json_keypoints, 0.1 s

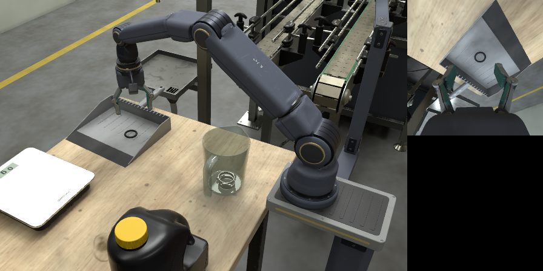R 650 -58 112, 1 0 -100, 71 71 0, 79. Camera -18 732 782, 39 -70 -60, -88 -48 0
{"arm": {"points": [649.2, -57.4, 231.6, 615.2, -92.5, 111.4, 685.1, -22.8, 111.8]}}

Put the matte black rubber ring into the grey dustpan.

{"arm": {"points": [632.2, -55.5, 256.0, 591.4, -96.7, 136.0, 673.5, -14.8, 136.0]}}
